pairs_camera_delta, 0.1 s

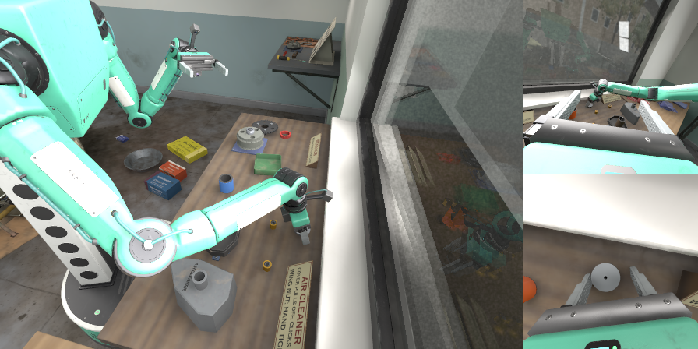R 127 174 826, 26 72 65, 13 64 -76, 71. L -170 -326 843, 56 59 -57, -81 24 -54, 110. Camera 1414, 2 -77 -64

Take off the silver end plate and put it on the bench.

R: position x=-2 y=+1 z=+11 rotation rx=-0.2 ry=-0.3 rz=+0.0 grip=+2 | L: position x=+1 y=-1 z=+2 rotation rx=-0.1 ry=+0.0 rz=+0.0
